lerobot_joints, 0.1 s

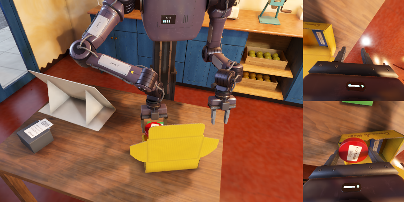R joints 48 40 -79 104 -70 -45 143, 408 -128 128, 21 0 -98, 2 100 0, 89. L joints -9 3 0 112 -54 -86 53, 425 173 162, 26 0 -97, 3 100 0, 48. Torso joints 891. Base. Camera 1071 -226 844, -77 10 -63, 12 99 1
{"right_j1.pos": 47.7, "right_j2.pos": 40.0, "right_j3.pos": -79.4, "right_j4.pos": 103.7, "right_j5.pos": -70.0, "right_j6.pos": -44.7, "right_j7.pos": 142.6, "right_grip.pos": 81, "left_j1.pos": -9.1, "left_j2.pos": 3.1, "left_j3.pos": -0.2, "left_j4.pos": 112.2, "left_j5.pos": -53.6, "left_j6.pos": -86.3, "left_j7.pos": 53.4, "left_grip.pos": 44, "t1.pos": 891.1, "forward.pos": 0.0, "left.pos": 0.0, "turn_left.pos": 0.0}

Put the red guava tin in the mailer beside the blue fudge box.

{"right_j1.pos": 49.9, "right_j2.pos": 35.0, "right_j3.pos": -78.1, "right_j4.pos": 95.8, "right_j5.pos": -70.2, "right_j6.pos": -42.8, "right_j7.pos": 139.5, "right_grip.pos": 75, "left_j1.pos": -9.1, "left_j2.pos": 3.2, "left_j3.pos": -0.2, "left_j4.pos": 112.3, "left_j5.pos": -53.6, "left_j6.pos": -86.2, "left_j7.pos": 53.4, "left_grip.pos": 44, "t1.pos": 891.2, "forward.pos": 0.0, "left.pos": 0.0, "turn_left.pos": 0.0}
